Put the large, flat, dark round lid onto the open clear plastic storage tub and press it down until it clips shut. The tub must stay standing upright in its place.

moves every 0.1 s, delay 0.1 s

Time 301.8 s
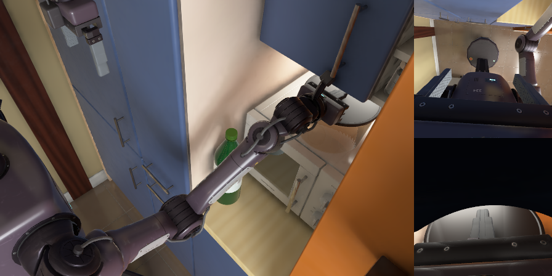C550 R588653415575525561563499422000e484694348 L442605388500600500566500425110e368583411

hold
hold
R505529502495499507500
R505531503
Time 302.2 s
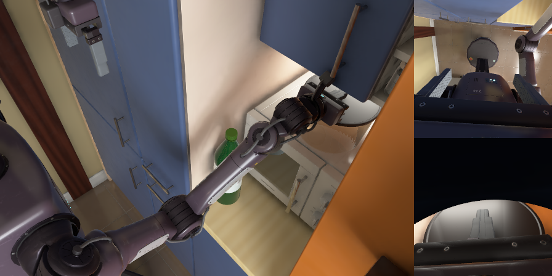C550 R589653415575525561563499422000e485694348 L442605388500600500566500425110e368583411

R505532503495500507500
R505533503495500508500
R506534503
R507534503
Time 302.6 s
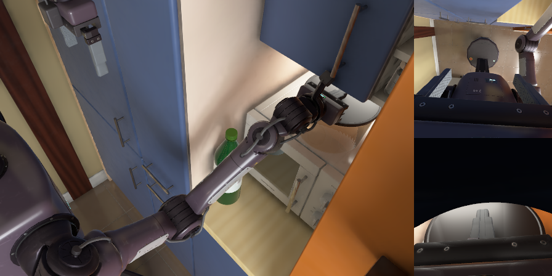C550 R588653415575525561563499422000e485694348 L442605388500600500566500425110e368583411

hold
R507535503494500508500
hold
hold
hold
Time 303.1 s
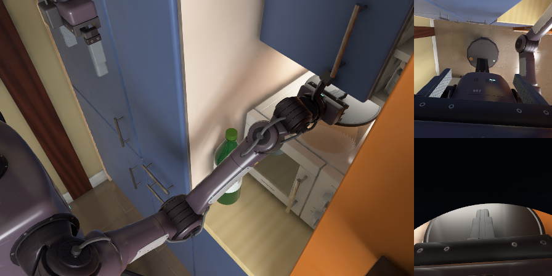C550 R589653415576525560563499422000e485694348 L442605388500600500566500425110e368583411

hold
R506536503
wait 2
R507536503
hold
R506536502
R503536500
R500536498
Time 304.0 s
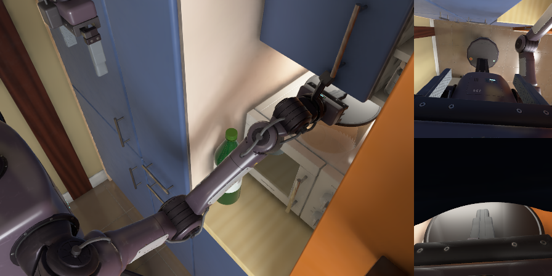C550 R588653414576525560563499422000e484695348 L442605388500600500566500425110e368583411

R499536497
R499536497
R499537497
R498537496
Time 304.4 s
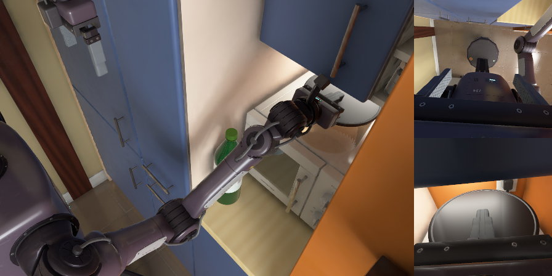C550 R584653411576525560563499422000e482698347 L442605388500600500566500425110e368583411

R498537496
R498537497
R499536498
R501536498
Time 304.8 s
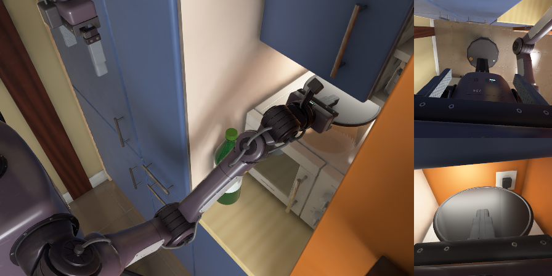C550 R581653408576525560563499422000e481701346 L442605388500600500566500425110e368583411

R502536499
R503535500
R504535501
hold
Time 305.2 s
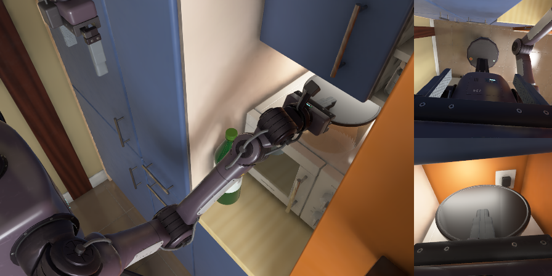C550 R579653407576525560563499422000e480702346 L442605388500600500566500425110e368583411

hold
R504528502496499508500
R503522501497499506500
R502515501497500504500
R501508500498500503500
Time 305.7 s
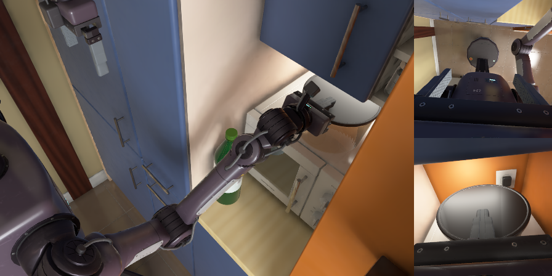C550 R579653407575524561563500422000e479702346 L443605388500600500566500425110e368584411

R500503499499500502500
R496498498501500500500
R489493494503501497500
R481490490505503494500
